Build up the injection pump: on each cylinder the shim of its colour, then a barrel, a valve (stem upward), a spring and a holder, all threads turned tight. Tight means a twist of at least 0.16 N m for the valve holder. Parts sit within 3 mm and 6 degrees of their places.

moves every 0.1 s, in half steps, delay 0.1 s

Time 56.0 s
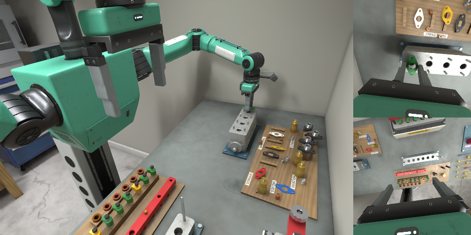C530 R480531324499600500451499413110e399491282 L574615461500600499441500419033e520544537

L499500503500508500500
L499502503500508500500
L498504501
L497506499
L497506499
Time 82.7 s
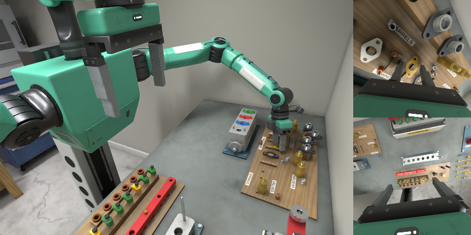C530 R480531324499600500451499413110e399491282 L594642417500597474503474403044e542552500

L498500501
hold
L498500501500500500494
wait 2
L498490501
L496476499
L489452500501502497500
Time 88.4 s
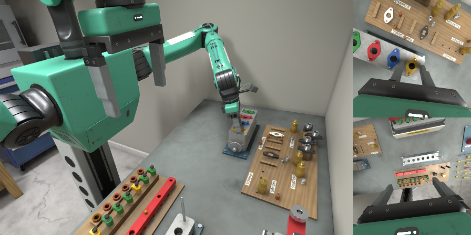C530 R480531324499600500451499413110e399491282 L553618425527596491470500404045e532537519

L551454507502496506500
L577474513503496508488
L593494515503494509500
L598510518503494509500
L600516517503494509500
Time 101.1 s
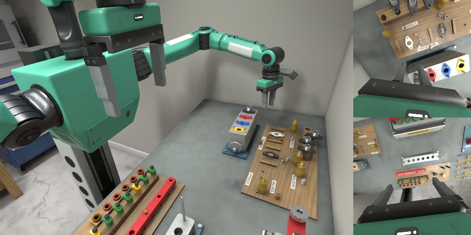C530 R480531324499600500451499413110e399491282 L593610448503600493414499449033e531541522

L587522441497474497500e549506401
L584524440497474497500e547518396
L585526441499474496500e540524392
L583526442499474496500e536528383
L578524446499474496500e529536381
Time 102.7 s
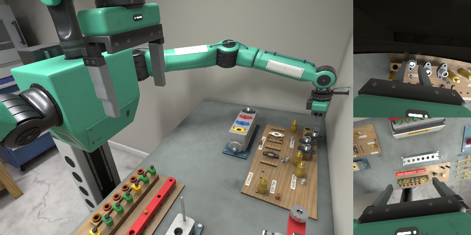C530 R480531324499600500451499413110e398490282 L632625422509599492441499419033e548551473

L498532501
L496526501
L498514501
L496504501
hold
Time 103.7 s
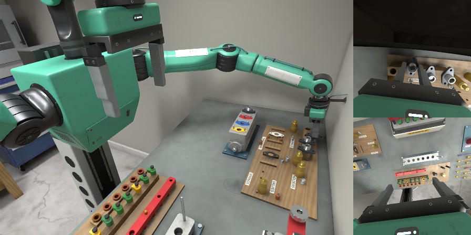C530 R480531324499600500451499413110e398490282 L632632422511599492442500419022e548555473

hold
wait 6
L496488501
L496476501
L496460501
L494452502
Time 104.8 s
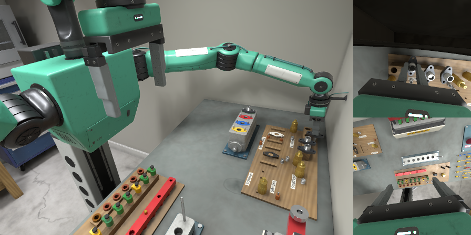C530 R480531324499600500451499413110e398490282 L632630422511599492442500419021e548554474

L489450504
L477454508e496466523
L457456516500498500500
L435458526
L419458534500498500500
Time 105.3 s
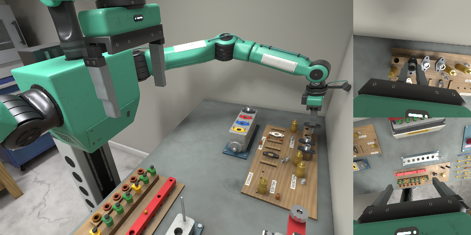C530 R480531324499600500451499413110e398491282 L626618425511599492442500418021e546546482

L411458536500496500500
L407458536e467470586
L407460536499496503500e465476581
L407460536499496503500e463480575
L407458536501496502500
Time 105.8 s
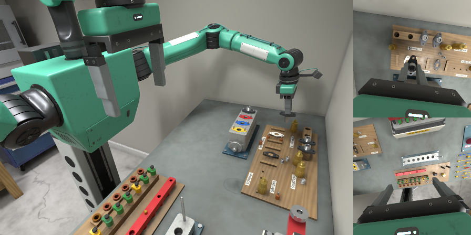C530 R480531324499600500451499413110e398491282 L603608434511599492445500416021e538537507

L407458536501496502500
L407460536500496500500
L405464539500496500500e455504565
L407470538e456508561
L418492532501498502500e463514550
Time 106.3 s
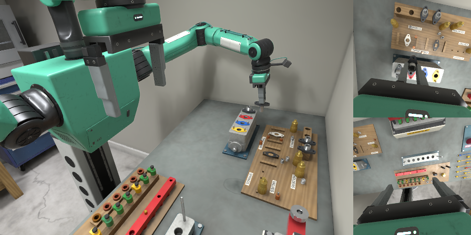C530 R480531324499600500451499413110e399491282 L579598445512599493448500415021e526536528

L435514526501496502500
L459532515
L479538507
L490532502
L496518499
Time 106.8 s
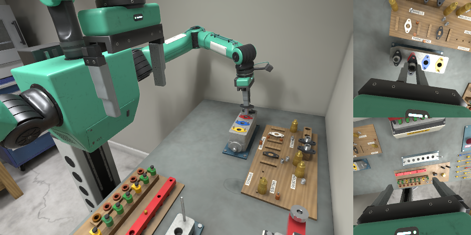C530 R480531324499600500451499413110e399491282 L567605449511599493450500414021e519541537

L497506499
L497500499
hold
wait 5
L497500499500502500500
L497502499503502501500
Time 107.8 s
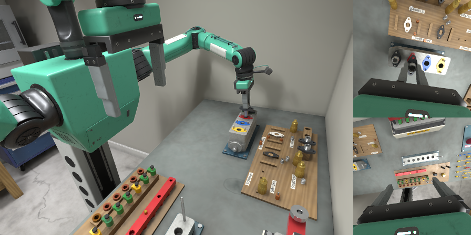C530 R480531324499600500451499413110e399491282 L567607449511599493450500414021e520541537

L497504499503502501500
L497508499503502501500
L497512499
L497514499
L497516499
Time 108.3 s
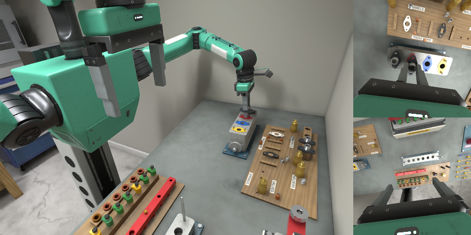C530 R480531324499600500451499413110e399491282 L567609449510599495448501415021e521541535

L498522501
L498528501
L498532501
hold
hold
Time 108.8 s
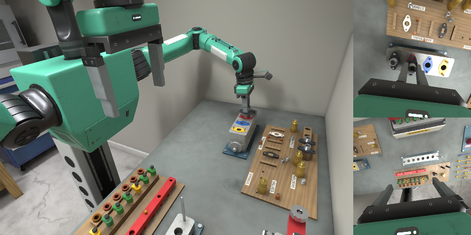C530 R480531324499600500451499413110e399491282 L567612449511599495448501415022e521542535

hold
L498516501498500501500
L498520501496500499500
L498524501
L498530501497500499500
L498534501
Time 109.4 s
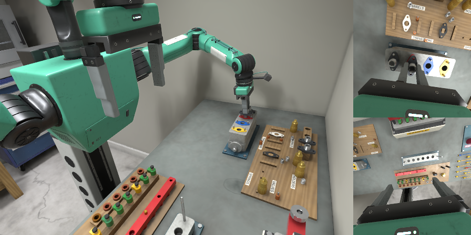C530 R480531324499600500451499413110e399491282 L567613449511599493448500415022e521543535

L498534501
L500532500e506498494
L500530500
L500524500
hold
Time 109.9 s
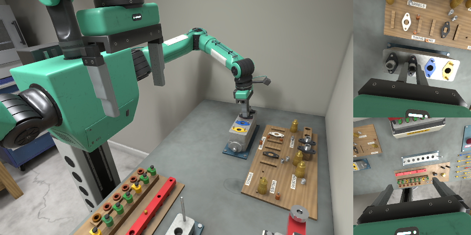C530 R480531324499600500451499413110e399490282 L567617449512599493448500415022e521543535

hold
L498516501
L498510501
L498504501
L498500501500500500512
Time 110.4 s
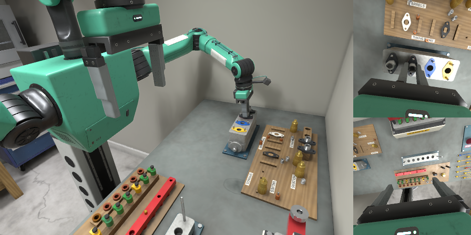C530 R480531324499600500451499413110e399491282 L567617449512599493448500415021e521543535

hold
hold
L496498499
hold
hold
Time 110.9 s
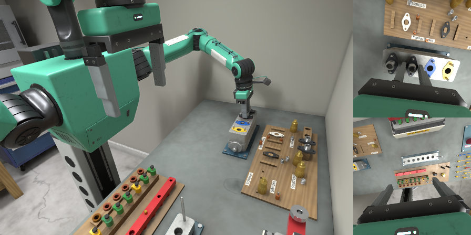C530 R480531324499600500451499413110e399490282 L567618449512599493448500415034e521543535

hold
L498486501
L500472500
L508456493
L520448484501500502500
L545460467503502503500
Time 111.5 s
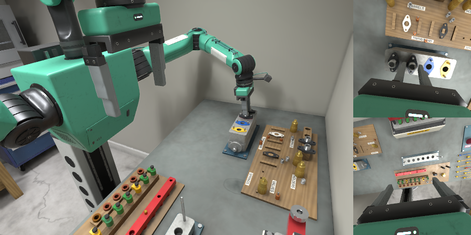C530 R480531324499600500451499413110e399490282 L568613449512599493448500415033e521542535

L568484452504502505500e554470425
L581508443504502505500e559472411
L585520441504502505500e558482402
L585526441504502505500e556496397
L585526441503502503500e553510394
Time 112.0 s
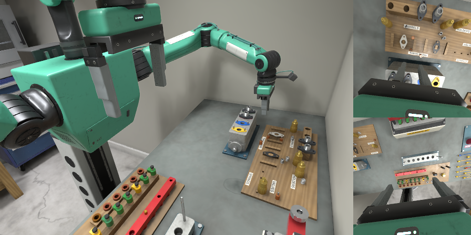C530 R480531324499600500451499413110e399491282 L586610436507600496446500416033e533536517

L586528443503502503500e547516389
L586528443503502503500e541524385
L584530444503502503500e536534381
L579528448503502503500e530542376
L563526458503502503500e517540389
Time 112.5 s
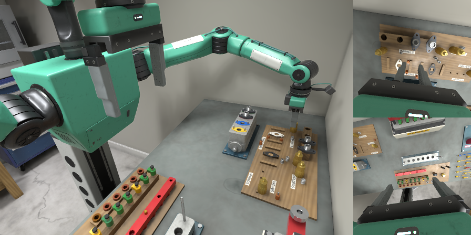C530 R480531324499600500451499413110e399490282 L609618421502600499445500417033e545540487

L544522469501502502500
L522518486
L506516498
hold
hold
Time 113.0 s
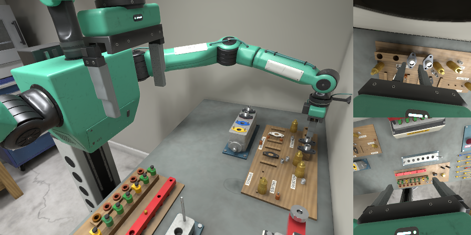C530 R480531324499600500451499413110e398491282 L620624413499600500444499417033e548548470

hold
L499508503
L499518503
L499530503
L498534501
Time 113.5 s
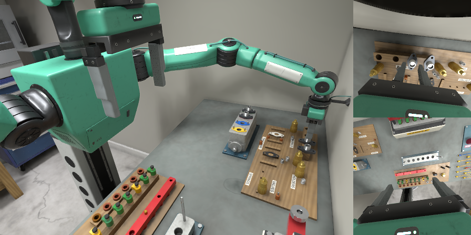C530 R480531324499600500451499413110e398491282 L620627413500600500444500417033e548549470

L496530501
L496516501
L496506501
R496498501
hold
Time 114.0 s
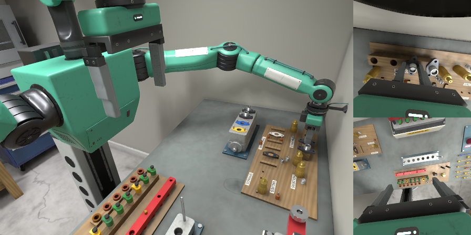C530 R480531324499600500451499413110e398491282 L620633414500600500444500417033e548553469

L497498499500500500479
hold
hold
hold
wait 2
L498486501
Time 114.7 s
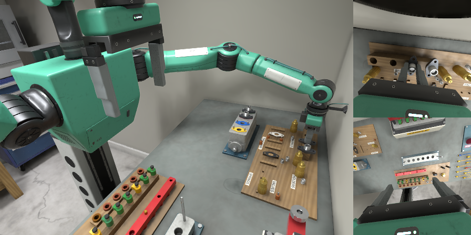C530 R480531324499600500451499413110e398491282 L620633413500600500444500417021e548553469

L498474501
L498460501
L494452502e499474498
L487448505
L474450510
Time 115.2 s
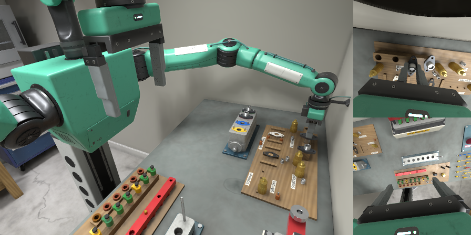C530 R480531324499600500451499413110e398490282 L619625414500600500444499417021e548549470

L450454520500498500500
L427452528
L412452534500498500500e481458583
L407452536501496502500e476462581
L405454537e473468578
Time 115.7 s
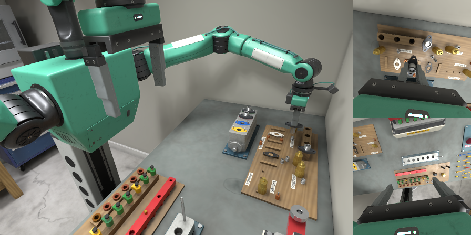C530 R480531324499600500451499413110e398491282 L603613420501600500445500416021e545538488

L405454537501498502500e470474577
L402454535501498502500e468476571
L403454537501496502500
L403456537
L404462535498496501500
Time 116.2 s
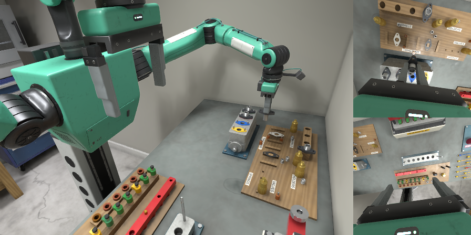C530 R480531324499600500451499413110e399491282 L579602430500600500448500415021e536531510

L414482531e468502554
L427506528501498502500
L451528518
L474540510
L491534503
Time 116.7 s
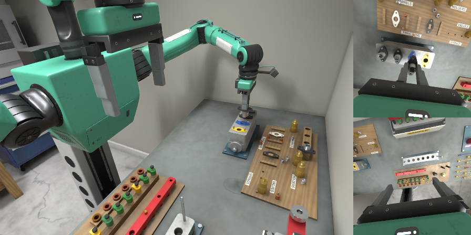C530 R480531324499600500451499413110e399491282 L561602437500600500449500414021e528533524

L496520501
L496508499
L496502499
hold
hold
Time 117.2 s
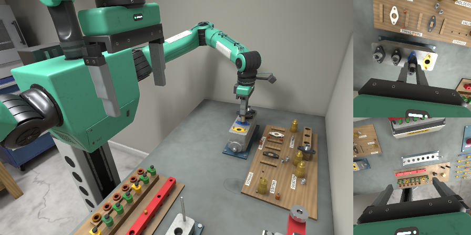C530 R480531324499600500451499413110e399491282 L560607437499600500449500414021e529535524

hold
L497500499
L495504498501500497500
L496508499
L496512499
L498514501
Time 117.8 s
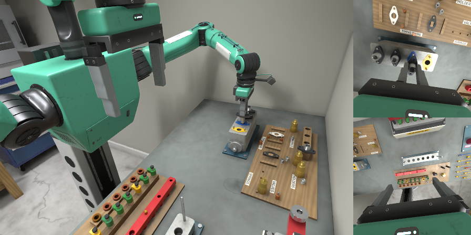C530 R480531324499600500451499413110e399491282 L560609437500600501449501414021e529535523

L498514501
L498514501
L498520501e505500492
L498526501
L498528501
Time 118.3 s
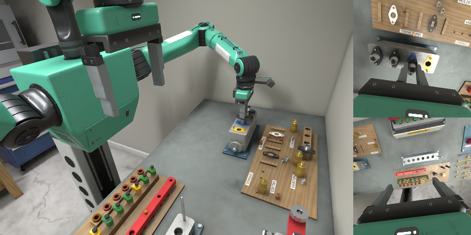C530 R479531324499600500451499413110e399490282 L560611437501600501449501414021e529536523

hold
hold
hold
L496520501
L496526501498500501500
L498532501
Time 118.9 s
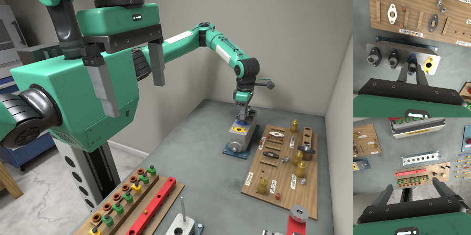C530 R480531324499600500451499413110e399491282 L560613437501600501449501414021e530536522

L498532501
L496532501
L496528501
L498522501
L498520501
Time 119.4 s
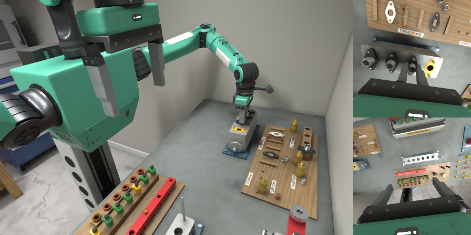C530 R480531324499600500451499413110e399491282 L560618437501600500449500414021e530538522

hold
hold
L498514501
L496508501
L496502501
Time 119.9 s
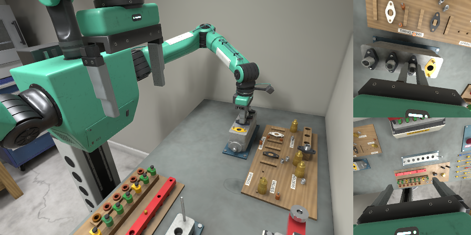C530 R480531324499600500451499413110e399491282 L560618437501600500449500414021e530538522

L496498501500500500512
hold
hold
hold
L497496499
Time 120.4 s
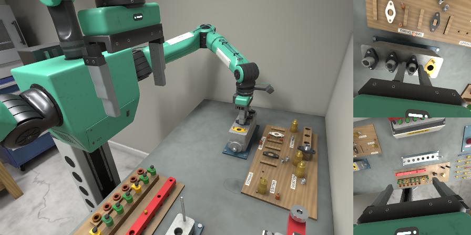C530 R480531324499600500451499413110e399491282 L560618437500600500449500414033e530538523

hold
L498498501
hold
hold
L497486499
L499474498
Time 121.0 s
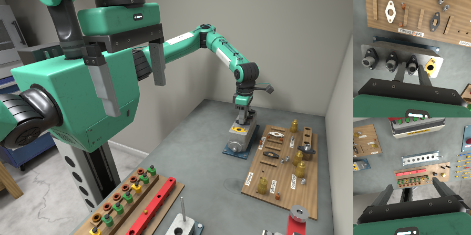C530 R480531324499600500451499413110e399490282 L560617437500600500449500414033e530538523

L508456493e501478491
L521448486
L544460469
L568484452
L581508443
